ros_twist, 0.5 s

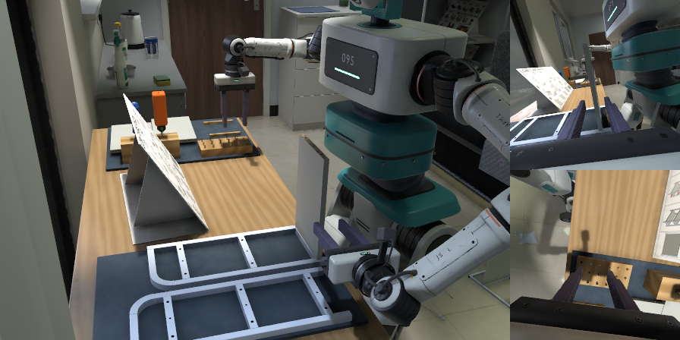R 223 -517 120, 1 0 -100, 99 -16 1, 58. L 302 205 136, -16 -98 -8, -99 16 -2, 45. Base. Camera 797 914 675, -37 -82 -43, -91 41 0

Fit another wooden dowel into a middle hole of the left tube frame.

right_twist: {linear: {x: -0.022, y: 0.009, z: -0.016}, angular: {x: -0.01, y: 0.02, z: -0.01}}
right_gripper: {position: 0.058}
left_twist: {linear: {x: 0.000, y: 0.000, z: 0.000}, angular: {x: 0.00, y: 0.00, z: 0.00}}
left_gripper: {position: 0.045}
cmd_vel: {linear: {x: 0.000, y: 0.000}, angular: {z: 0.000}}
